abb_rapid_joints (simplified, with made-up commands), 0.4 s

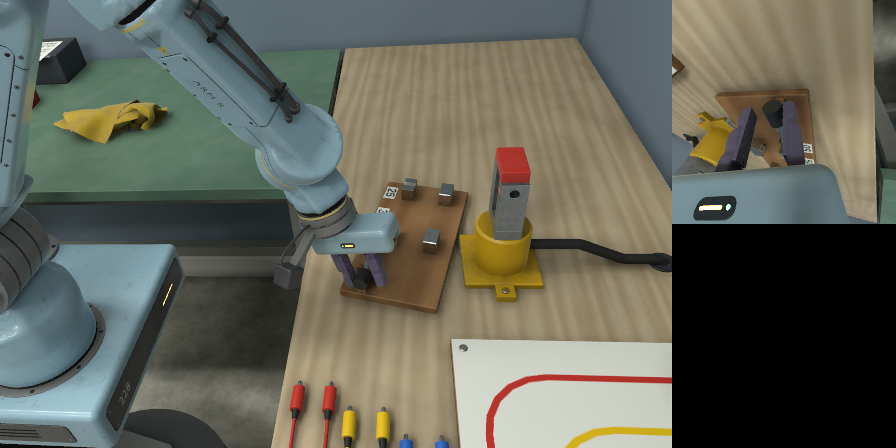R joints 4 25 18 126 -52 25 -28, 498 58 856, 26 -8 -96, -93 25 -27, 31. Torso joints 437. Base. Camera 561 -437 1365, -12 76 -64, 99 9 -9
MoveAbsJ [4.1,25.1,18.1,126.3,-51.6,24.6,-28.0], v10, fine, tool0;
g_MoveTo 31.5;
Set_torso [437.2];
Set_base [0.0,0.0,0.0];

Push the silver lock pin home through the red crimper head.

MoveAbsJ [4.0,25.3,18.0,126.3,-51.9,24.5,-27.7], v10, fine, tool0;
g_MoveTo 0.5;
Set_base [-0.1,0.0,0.0];
